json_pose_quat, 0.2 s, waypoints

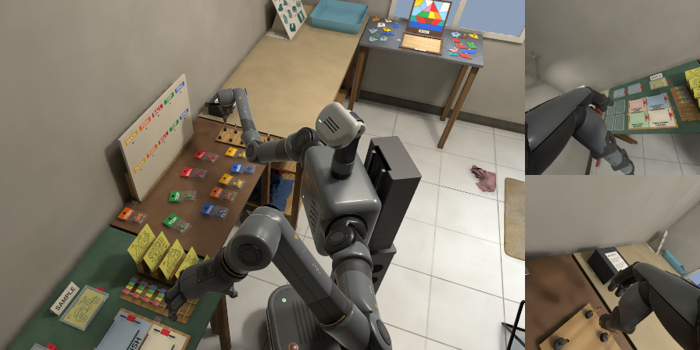R 350 -836 888, -2 -5 -100, -10 -99 5, 45, tips 17 16 124, 26 77 125, 6 77 125, -15 78 121. L 467 387 1355, 0 0 -100, -100 0 0, 96, tips 17 13 122, 29 -106 123, 6 -107 125, -18 -107 121. Base. Camera 414 778 2098, -11 -69 -71, -99 15 1
{"right": {"position": [0.350, -0.836, 0.888], "rotation": [0.026, 0.998, -0.049, -0.007], "gripper": 0.045, "thumb": [0.017, 0.016, 0.124], "index": [0.026, 0.077, 0.125], "middle": [0.006, 0.077, 0.125], "ring": [-0.015, 0.078, 0.121]}, "left": {"position": [0.467, 0.387, 1.355], "rotation": [0.000, 0.707, -0.707, 0.000], "gripper": 0.096, "thumb": [0.017, 0.013, 0.122], "index": [0.029, -0.106, 0.123], "middle": [0.006, -0.107, 0.125], "ring": [-0.018, -0.107, 0.121]}, "base": [0.000, 0.000, 0.000]}

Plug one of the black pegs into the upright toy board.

{"right": {"position": [0.351, -0.835, 0.884], "rotation": [0.026, 0.999, -0.047, -0.004], "gripper": 0.044, "thumb": [0.017, 0.018, 0.124], "index": [0.026, 0.076, 0.125], "middle": [0.006, 0.076, 0.125], "ring": [-0.015, 0.076, 0.121]}}
